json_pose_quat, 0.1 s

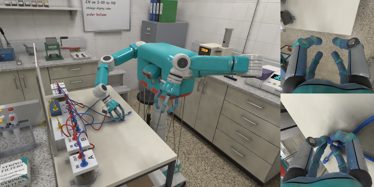R 385 119 18, -45 46 -76, -14 -88 -45, 12, tips 0 -8 124, 18 0 122, 0 18 122, -9 0 124. L 324 440 244, 31 1 -95, -67 -70 -22, 34, tips 0 24 123, 23 0 123, 0 -24 123, -23 0 123. Base. Camera 760 979 649, -45 -78 -44, -87 49 4
{"right": {"position": [0.385, 0.119, 0.018], "rotation": [0.243, -0.939, 0.011, 0.242], "gripper": 0.012, "thumb": [0.000, -0.008, 0.124], "index": [0.018, 0.000, 0.122], "middle": [0.000, 0.018, 0.122], "ring": [-0.009, 0.000, 0.124]}, "left": {"position": [0.324, 0.440, 0.244], "rotation": [0.064, -0.912, 0.380, -0.141], "gripper": 0.034, "thumb": [0.000, 0.024, 0.123], "index": [0.023, 0.000, 0.123], "middle": [0.000, -0.024, 0.123], "ring": [-0.023, 0.000, 0.123]}, "base": [0.000, 0.000, 0.000]}

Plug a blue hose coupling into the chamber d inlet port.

{"right": {"position": [0.384, 0.120, 0.014], "rotation": [0.244, -0.939, 0.010, 0.242], "gripper": 0.000, "thumb": [0.000, 0.002, 0.118], "index": [0.006, 0.000, 0.117], "middle": [0.000, 0.006, 0.117], "ring": [0.007, 0.000, 0.115]}, "left": {"position": [0.325, 0.441, 0.244], "rotation": [0.063, -0.912, 0.380, -0.141], "ring": [-0.024, 0.000, 0.123]}}
